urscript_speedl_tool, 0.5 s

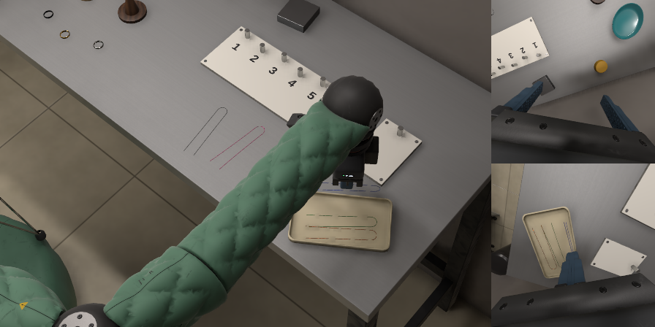R 93 1166 716, 0 100 1, 10 -1 99, 0. L -77 1048 1225, 0 100 0, -25 0 97, 110. Camera 2054, -5 84 54, 100 6 0

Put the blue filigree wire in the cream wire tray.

speedl(in_tool([-0.001, -0.028, 0.060, 0.00, 0.00, 0.11]), a=5) # right
rq_move(248) # right
speedl(in_tool([0.000, -0.001, 0.000, 0.00, 0.00, 0.00]), a=5) # left
rq_move(0) # left
